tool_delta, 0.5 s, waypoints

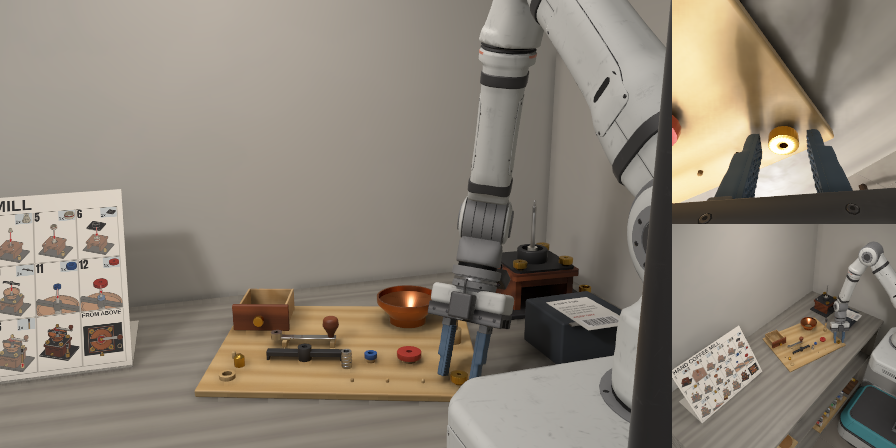R 166 457 866, -21 93 -31, 83 0 -56, 37. Base. Camera 488, -1 26 97, 100 3 0

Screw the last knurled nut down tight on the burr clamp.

R500500500500500500477 B500500500
